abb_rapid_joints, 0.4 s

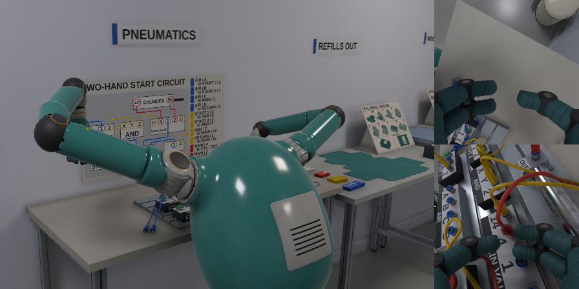R joints 57 111 -41 118 150 -59 32, 390 -257 932, -3 72 -70, 92 -25 -30, 13, tips 0 -16 129, 12 16 131, -12 13 130. L joints 152 98 -103 106 -60 106 63, 409 353 1074, -10 0 -100, 91 41 -9, 21, tips 0 20 130, 12 -18 130, -12 -18 131. Torso joints 392. Base. Camera -955 918 1489, 75 -62 -24, -63 -78 2
T_ROB_R: MoveAbsJ [57.5,110.5,-41.5,117.8,150.3,-58.7,31.5], vmax, fine, tool0;
T_ROB_R: g_MoveTo 13.4;
T_ROB_R: Set_thumb [0.0,-15.9,129.2];
T_ROB_R: Set_index [11.5,15.7,130.7];
T_ROB_R: Set_middle [-11.5,13.5,129.6];
T_ROB_L: MoveAbsJ [151.8,97.6,-102.8,105.8,-60.4,106.4,63.1], vmax, fine, tool0;
T_ROB_L: g_MoveTo 21.2;
T_ROB_L: Set_thumb [0.0,19.9,129.7];
T_ROB_L: Set_index [11.5,-18.3,130.3];
T_ROB_L: Set_middle [-11.5,-18.5,130.6];
Set_torso [392.3];
Set_base [0.0,0.0,0.0];

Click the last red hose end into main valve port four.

T_ROB_R: MoveAbsJ [60.7,121.1,-42.4,112.5,155.8,-67.3,33.2], vmax, fine, tool0;
T_ROB_R: g_MoveTo 24.9;
T_ROB_R: Set_thumb [0.0,-19.9,129.8];
T_ROB_R: Set_index [11.5,18.8,130.7];
T_ROB_R: Set_middle [-11.5,24.5,131.6];
T_ROB_L: MoveAbsJ [146.4,94.4,-101.8,111.9,-54.9,104.7,44.9], vmax, fine, tool0;
T_ROB_L: g_MoveTo 21.0;
T_ROB_L: Set_thumb [0.0,20.2,129.6];
T_ROB_L: Set_index [11.5,-18.2,130.4];
T_ROB_L: Set_middle [-11.5,-18.2,130.5];
Set_base [-0.1,0.0,0.0];
